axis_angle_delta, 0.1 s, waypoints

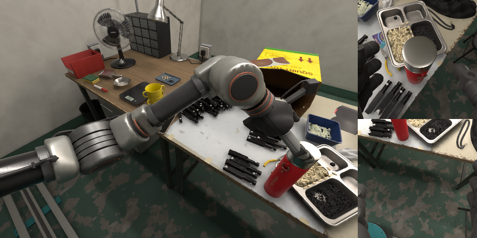R 448 -371 310, 69 25 -68, 34 -94 0, 126, tips 0 -75 145, 23 74 147, 0 74 147, -23 74 147. L 725 -146 274, 44 -62 -65, -82 -58 -1, 91, tips 0 55 145, 23 -53 147, 0 -53 146, -23 -53 146. Camera 356 -86 575, 57 46 -68, 62 -79 -2

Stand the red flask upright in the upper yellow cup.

right position: 0.0 -0.1 0.0; index: 0.0 0.0 0.0; middle: 0.0 0.0 0.0; ring: 0.0 0.0 0.0
left position: 0.8 -1.4 -3.7; rotation: 0.43 0.44 0.79 0.5; gripper: 8.2; thumb: 0.0 -0.5 0.0; index: 0.0 0.5 0.0; middle: 0.0 0.6 0.0; ring: 0.0 0.6 0.0
